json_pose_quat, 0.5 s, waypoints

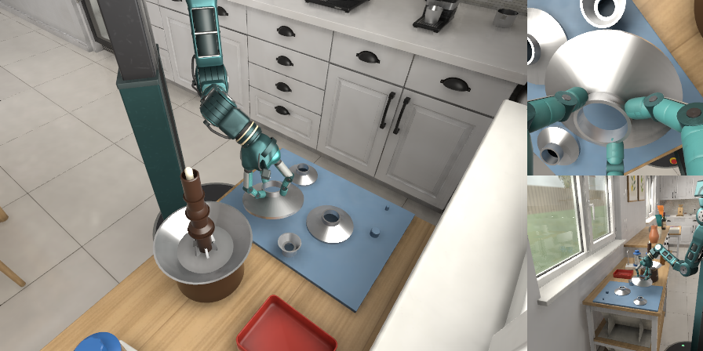R 168 -421 124, 16 -14 -98, -83 51 -21, 47, tips 0 -38 152, 17 10 147, -33 19 152. Base. Camera 29 -981 750, 16 69 -71, 98 -22 0
{"arm": {"position": [0.168, -0.421, 0.124], "rotation": [0.038, -0.485, 0.868, -0.101], "gripper": 0.047, "thumb": [0.000, -0.038, 0.152], "index": [0.017, 0.010, 0.147], "middle": [-0.033, 0.019, 0.152]}, "base": [0.000, 0.000, 0.000]}

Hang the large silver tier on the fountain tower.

{"arm": {"position": [0.125, -0.444, 0.299], "rotation": [-0.115, -0.414, 0.837, -0.339], "gripper": 0.032, "thumb": [0.000, -0.012, 0.143], "index": [0.007, 0.003, 0.142], "middle": [-0.004, -0.002, 0.138]}}
